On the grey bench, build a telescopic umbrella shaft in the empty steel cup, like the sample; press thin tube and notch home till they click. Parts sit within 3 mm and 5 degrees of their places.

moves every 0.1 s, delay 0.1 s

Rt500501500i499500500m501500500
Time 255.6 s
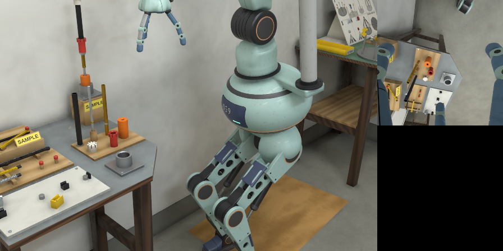C526 R475589585500600499550500414142t500418647i571541647m429541647e543497630

R498504498t500512500i490494500m510494500
R494510496500501500500
R489518491500503501500t500510499i491495499m509495499
R484527487501505502500t500507499i491495499m509495499
R480533484501507503500t500506500i490495500m510495500
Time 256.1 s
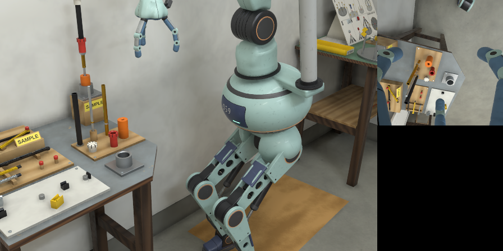C526 R472595582499600500548500412121t500431647i559534647m441534647e539498628

R477536482501509503500t500505500i490494500m510494500
R477538482501511503500t500506500i489494500m511494500
R478540483501511504500t500507500i490494500m510494500
R478540484501511504500t500508500i490494500m510494500
R479541484501511504500t500508500i490494500m510494500
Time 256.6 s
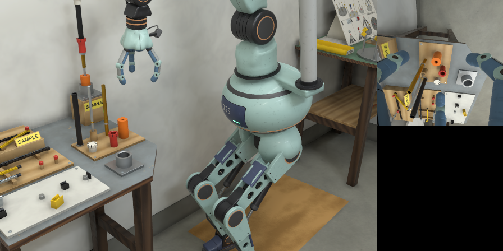C526 R459615573494600503531505405091t500441646i544526647m456526647e523505616

R481540486500509504500t500509500i490494500m510494500
R484539490500507503500t500509500i490494500m510494500
R489532494500506502500t500511500i491495500m509495500
R494524497500504502500t500512500i496497500m504497500
R497515499t500512500i496498500m504498500
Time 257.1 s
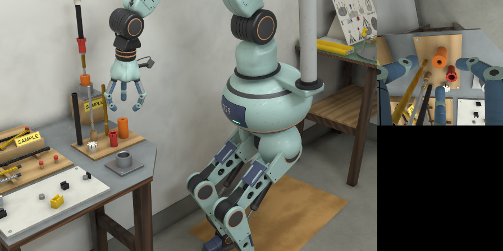C526 R451635568490599506516507402059t500456647i530517647m470517647e509515605

Rt500502500i498499500m502499500
Rt500513497i481489493m519489493
Rt500505500i499500500m501500500
Rt500517495i483490492m517490492
R499504500t500498502i509505503m491505503
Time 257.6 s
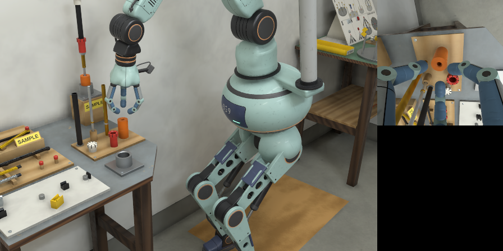C526 R450637568489599506516507402035t500470646i520512644m480512644e507517603

R498511501t500496502
R498517501
R498521502t500500501i502501501m498501501
R498521502t500506500i496498500m504498500
R498518501
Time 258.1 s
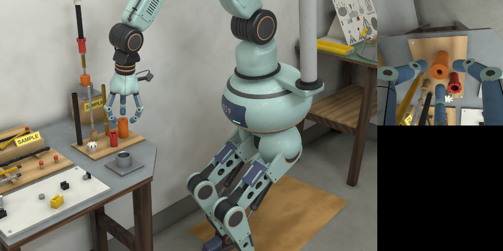C526 R449645568490599506516508402044t500470647i526515646m474515646e504520601

R498512501t500506499i496498500m504498500
Rt500506500i496498500m504498500
R500501500t500505500i496498500m504498500
Rt500505500i496498500m504498500
Rt500501500i500499500m504497500
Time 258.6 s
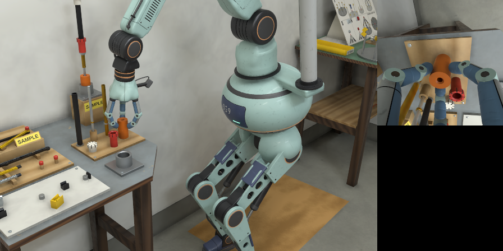C526 R449649569489599506516507402029t500479647i520512647m480512647e501523600

Rt500505498i495496498m505497498
Rt500511495i487492493m513493493
R500495500t500517492i480488489m519489489
R500488500i480489489
R501478495
R502468488
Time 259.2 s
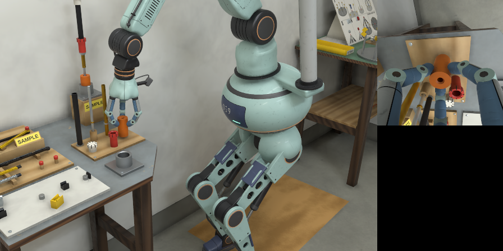C526 R449647569489599506516507402025t500481646i519511646m482511646e502522600

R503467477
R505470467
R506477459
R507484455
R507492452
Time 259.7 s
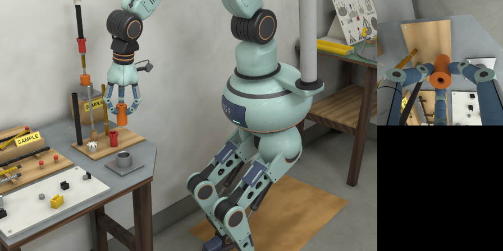C526 R451631555489599506516508402025t500481646i519511646m482511646e508519599

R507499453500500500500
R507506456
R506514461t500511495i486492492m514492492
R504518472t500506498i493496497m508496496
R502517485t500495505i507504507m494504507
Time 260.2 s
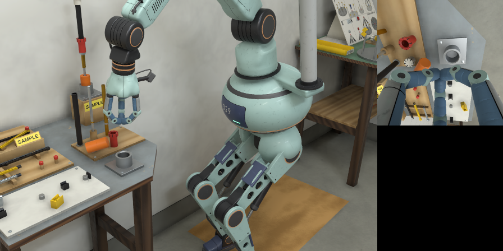C526 R454632530490599507516508402000t500492641i506503640m494503640e507528586

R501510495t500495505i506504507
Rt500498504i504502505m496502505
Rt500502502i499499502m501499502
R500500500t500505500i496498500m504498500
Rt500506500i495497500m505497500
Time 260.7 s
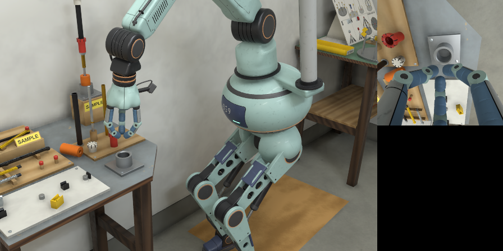C526 R455636527489599506516508402008t500489647i511506647m489506647e506532583

Rt500499500i502501500m498501500
R494501502500501500500t500482500i513508500m486508500
R487503505500502501500t500474499i521512499m479512499
R476506508500505502500
R466507511501508504500i511506500
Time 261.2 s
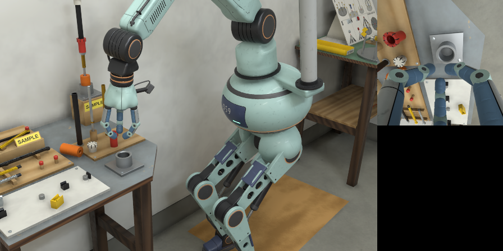C526 R452637527489599506514508401027t500477647i518511647m482511647e505533583

R460509514501510505500
R456510515500512506500
R457512515500512506500
R462514513501510505500
R471514510501507504500
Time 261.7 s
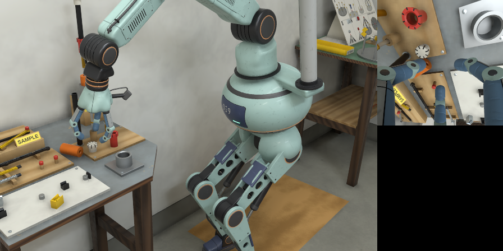C526 R431642535483598510495509401051t500467646i529516647m471517646e496541583

R481512507500504503500
R491507503
R497503501
hold
hold
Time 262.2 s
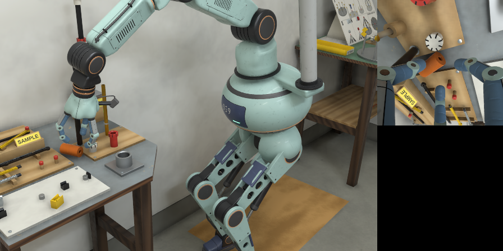C526 R421647538479597512487509401051t500467646i529517647m471517646e492548583

R499508501
R498515502500501500500
R497519503
R497519503
R497517502
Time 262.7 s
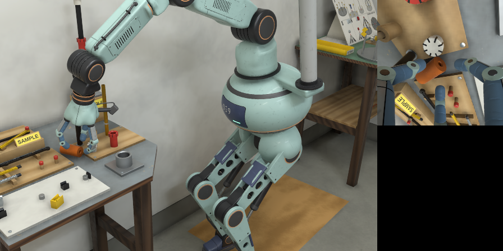C526 R420653539480597512486509401051t500467646i529517647m471517646e490551582

R497515501
R498509501
hold
hold
Rt500504500i496498500m504498500
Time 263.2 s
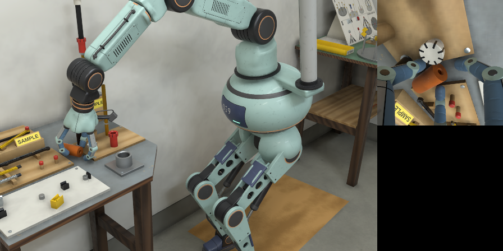C526 R419658540479597512486509401051t500467646i529517647m471517646e488554582

hold
Rt500504500i496498500
Rt500504500i496498500m504498500
Rt500504500i496498500m503498500
Rt500504500i496498500m503498500
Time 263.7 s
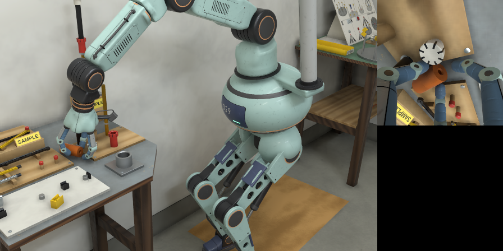C526 R419658540479597512486509401040t500472646i524514647m476514646e488554582

Rt500504500i496498500m503498500
Rt500499500i496497500m499500500
Rt500499500i496497500m499500500
Ri496497500
Ri495498500
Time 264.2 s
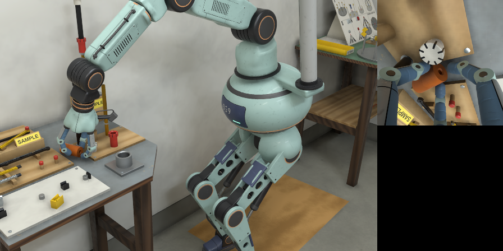C526 R419658540479597512486509401034t500473647i518510647m476514647e488554582

Ri495498500
Ri495498500
Ri495497500
Ri495497500
Ri495497500
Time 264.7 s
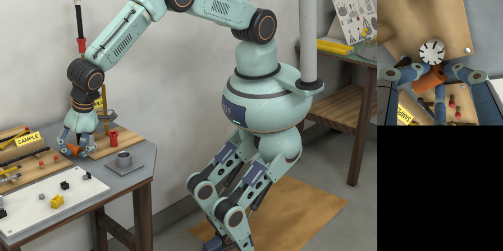C526 R419658540479597512486509401029t500474647i512507647m476514647e488554582

Ri495497500
Ri495497499
Rt500501500i498499499m501499500
Rt500507498i492495495m509495497
Rt500514495i486491490m517490493
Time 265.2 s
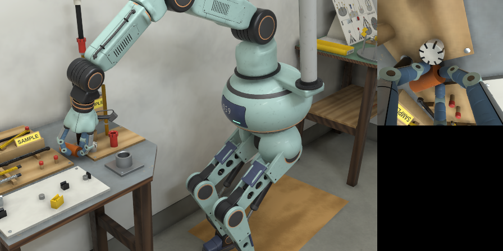C526 R419658540479597512486509401024t500474647i506504646m476513647e488554582

Rt500501500i499499500m502499500
Rt500506498i494497496m507495497
Rt500512495i487493491m514490493
Rt500515493i483491487m518488490
Ri484491488
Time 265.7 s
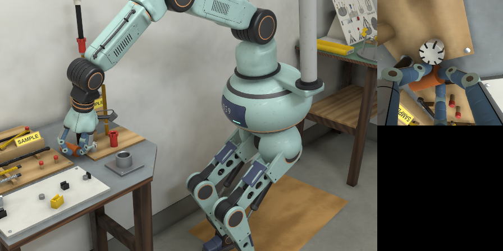C526 R419658540479597512486509401017t500477646i503502645m480513646e488554582

Rm517488491
hold
hold
R501494499
R502488497
R504482496
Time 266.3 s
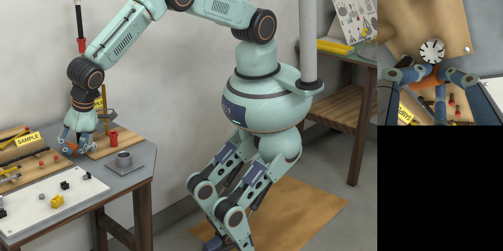C526 R420657540479597512486509401016t500478645i502502644m480513646e489554582

R505480495i486491489m517487490
R505481494
R504484495
R503490497
hold
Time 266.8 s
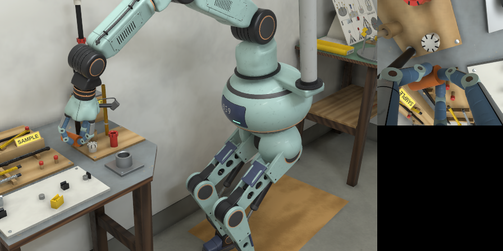C526 R422647537479597512486509401016t500478645i502502644m480512645e492549582

hold
hold
R502496499503495499500
R505491497506490499500
R507489496507488499500
R507490496508486498500m516486490
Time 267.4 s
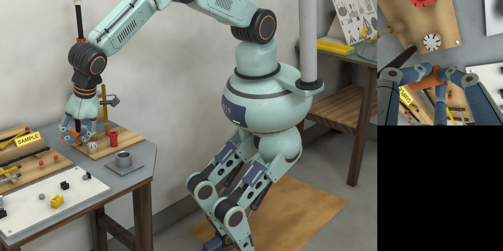C526 R423645537479597515494514401016t500478645i502502644m480512645e493548582

R507490497509485498500
R507491497509485498500
R506491497509485498500
R506492497509485498500
R506493497509485498500
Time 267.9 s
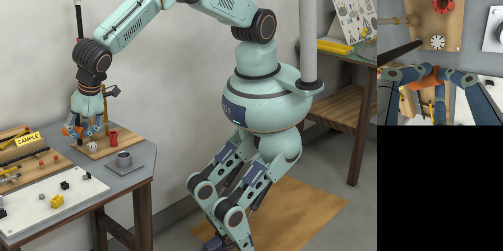C526 R427640535478595524521529406016t500477645i502502644m479512645e495548579

R506494497509485498500
R505493497509485498500
R505493497509485497500
R506494497509486497500i487492490
R506494498510486498500
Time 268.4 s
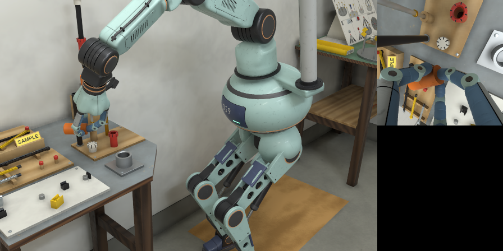C526 R430636534474591532547541422016t500477645i502502644m479512645e498549575

R505494497510485498500
R505494497509485497500
R505494498509486497500
R506494497510486497500
R506495497510486497500
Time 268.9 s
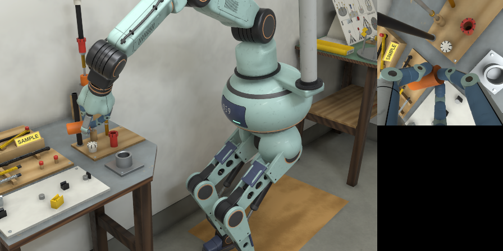C526 R433633533469586540568550446016t500477645i502502644m479512645e501550572

R505495498510486497500
R505495498510486497500
R506495497510486497500
R506495497510486497500
R506495497511486497500
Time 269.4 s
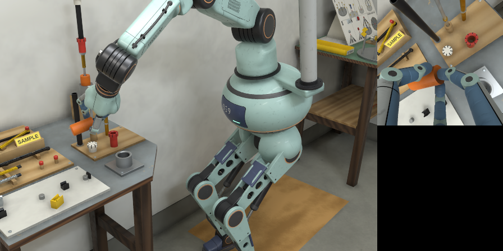C526 R435630531462580547582553476016t500477645i502502644m479512645e504550570

R505496498511487497500
R505496498511487497500
R506496497511487497500
R506496497511487497500t500514494i488492491m516485490
R506496498511487497500
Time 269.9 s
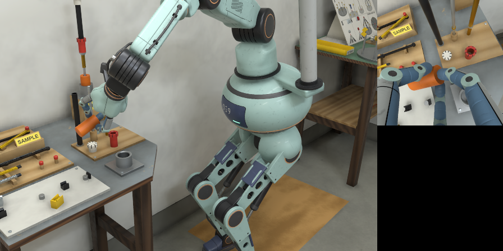C526 R438627530455573552587549508016t500477645i502502644m479512645e507550567

R507496498511487497500
R507496497512487497500
R507497497512487497500
R507497497512488497500
R506497497512488497500
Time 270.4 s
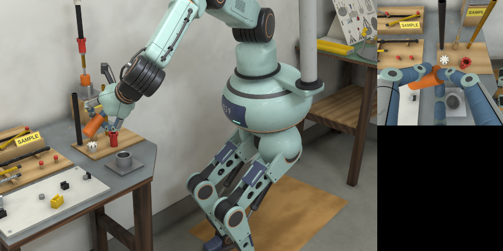C526 R442625529446564554584538539016t500477646i502501644m479511645e511550565

R507498497512488497500
R508498497512488497500
R508498497512488497500
R508499497512488497500
R508500497513489498500
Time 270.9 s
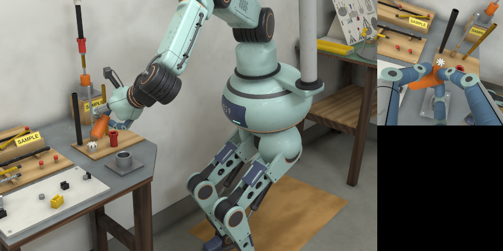C526 R445623527437555554574522564016t500477646i502501644m479511645e515549563

R508501497513489498500
R508503497513489498500
R508504497513489498500
R508505498514489498500
R507506498514489498500i489492492
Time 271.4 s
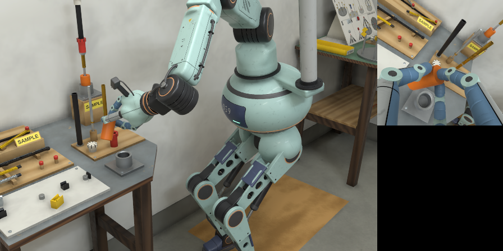C526 R449624525428545552559501581016t500477646i502501644m479511645e518550561

R507508497514489498500
R506508498513490498500
R505510499514490499500
R505511499514490499500
R505512498514490499500
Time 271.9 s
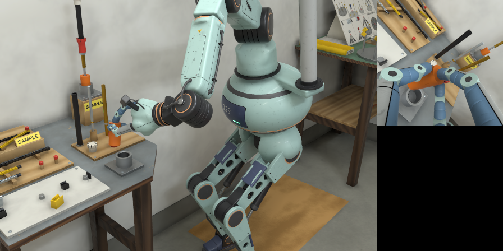C526 R452628524419535548542476588016t500477646i502501644m479511645e521552559

R504512499514490499500
R502513500512492500500
R501511500510493500500
R501507500
hold
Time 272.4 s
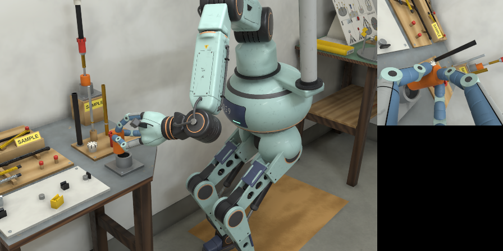C526 R454634523412525541527455585016t500477646i502501644m479511645e522557556

R500500500500500500500
Rt499515493i490492492m517486490
hold
R502500504
R504501507501500499500
R505502507
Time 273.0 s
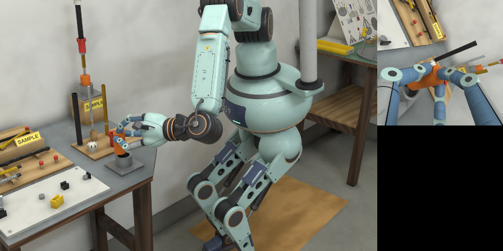C526 R454635524412525541526454585016t500477646i502501644m479511645e522556556

R504503505501500499500
R502505503
R501506501
R500508500
R500510500
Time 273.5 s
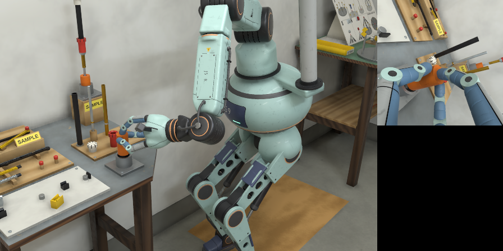C526 R456637526412526541525452584016t500477646i502501644m479511645e522556556

R500512500t499516493i491492493
R500512500
R500512501
R500511501
R500509500
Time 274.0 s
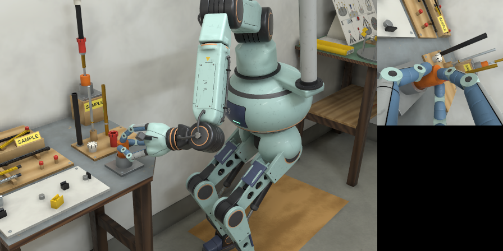C526 R456644526412526541525452584016t500477646i502501645m479511645e522561555

R500506500
R500504500
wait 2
Rt499511495i493494495m513489493
Rt500504498i498498498m505496498
Rt500499500i501501500m499500500
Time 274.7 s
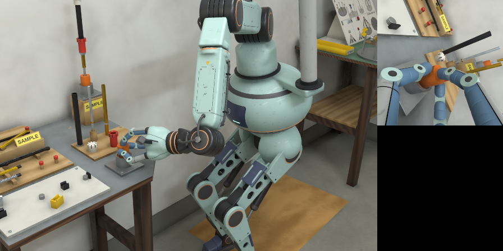C526 R456646526412525541525453584017t500477646i502501645m479512645e522563554

Rt500497500i503502500m497501500
Rt500495500i504502500m496502500
Rt500489500i522512500m490505500
Rt500491501i522512501
Rt500497501m497502501
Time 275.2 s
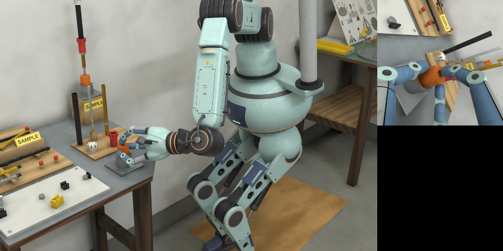C526 R456646526412526541525452584037t500468646i514508645m472516646e522563554

R501499500t500503501m503499501
R505493498i503502501
R510485495500501500500t500502500
R514479493496506499500
R515476493492511499500t500506500i495497500m505497500
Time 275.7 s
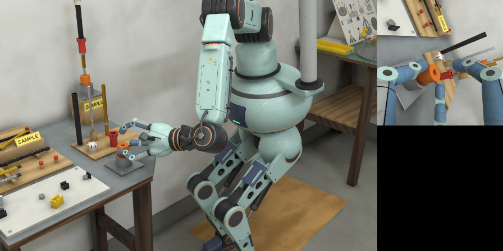C526 R459642525413526542526453584046t500469647i527515647m473516647e523561554

R512476495490513498500t500505500
R508477498490514498500t500505500m505497500
R504478501490514498500t500505500i495498500m505497500
R501480503490514498500t500505500i496498500m505497500
R498481505489514499500t500504499i495497498m506497498
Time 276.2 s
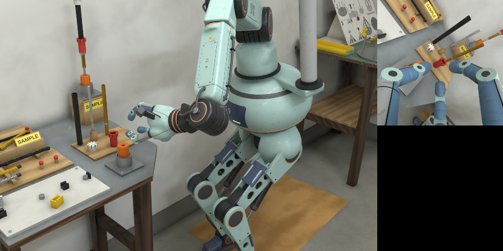C526 R464630524426538556546467583031t500477647i521512647m480512647e525554556

R496483506489515499500t500502500i498499500m502499500
R494484507490515499500
R492486508490514499500i500500501
R491488509490514500500
R491488509490514500500
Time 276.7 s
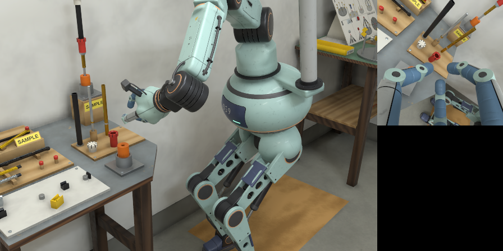C526 R462622528443552564566482573025t500479647i518510647m482510647e521549560

R491490509490514500500
R491490509490514500500
R490491510490514500500
R490492510489514500500
R490493510489514500500
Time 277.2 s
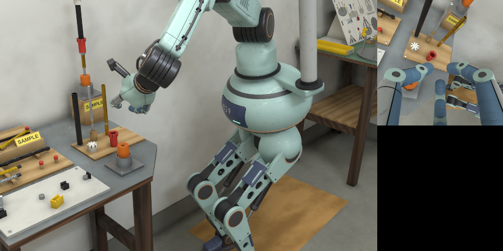C526 R457617533460564566583495555025t500480647i518510647m482510647e516546565

R490493510490515501500
R489493510490515501500
R489493510490514501500
R489494510490514501500
R489495510490514501500
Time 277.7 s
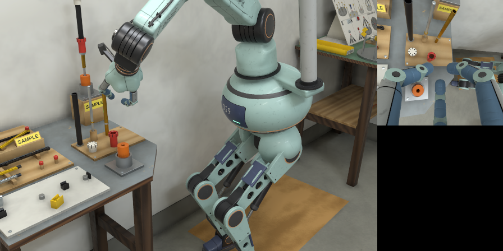C526 R452613539476576561595505531025t500480647i518510647m482510647e510541571

R489495510490514501500
R490495510490514501500
R489495511490515501500
R488495511490515501500
R488496511490514502500
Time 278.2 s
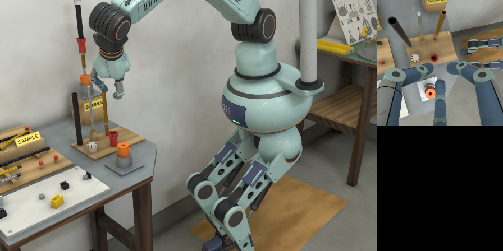C526 R447611544490586550599511502025t500480647i518510647m482510647e505537578

R488496511490514502500
R488496512490514502500
R488496512490514502500
R488497512490514501500
R487497512490515501500
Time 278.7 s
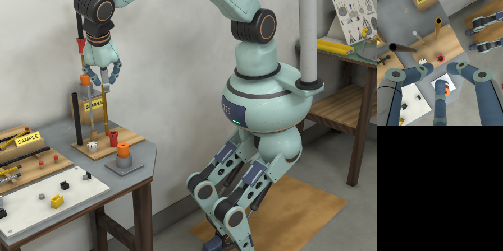C526 R441609550497594535596512474025t500480647i518510647m482510647e502532587

R486498513490515502500
R486498513490514502500
R486498514490514502500
R485499515490514502500
R483501517490514502500
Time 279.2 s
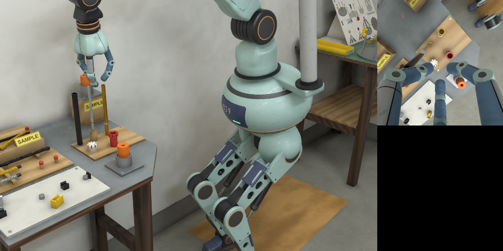C526 R433608556501599517585508447025t500480647i518510647m482510647e500527596

R482502517490514502500
R485506514491512501500
R488508511493509501500
R494506507496505501500
hold
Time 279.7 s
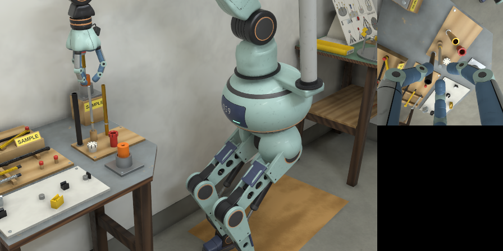C526 R426611564500600501571500430025t500480647i518510647m482510647e498524604

hold
R500500499
R500502499
R501510499
R502520499
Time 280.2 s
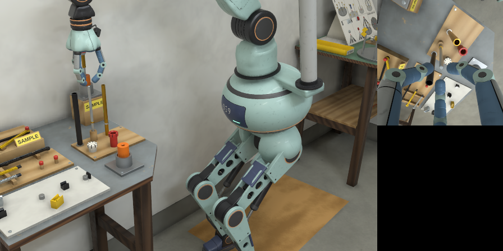C526 R426612563500600500571500430025t500480647i518510647m482510647e498524604

R502531499
R501541500
R500545500
R501544500t500505500i496497500m505497500
R501535500
